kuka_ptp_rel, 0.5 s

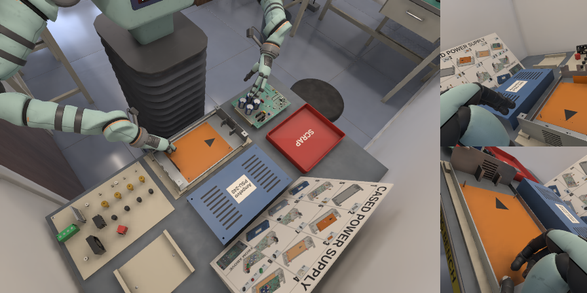R joints 18 67 -57 117 47 -32 39, 334 -211 13, -7 18 -98, 82 57 4, 6, tips 15 26 91, 15 53 92, 5 36 60. L joints 15 51 -27 122 82 -56 31, 381 123 153, -12 -49 -86, -83 53 -19, 80, tips 13 7 104, 18 -84 106, 3 -86 105. Torso joints 322. Base. Camera 699 -352 731, -31 37 -88, 65 75 8

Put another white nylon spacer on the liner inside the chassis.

R: PTP_REL {A1 3.71, A2 8.84, A3 3.55, A4 11.28, A5 7.22, A6 -6.02, A7 5.88}
R: SET_middle({middle_x 0.0, middle_y -0.2, middle_z 1.4})
L: GRIP(79.6)
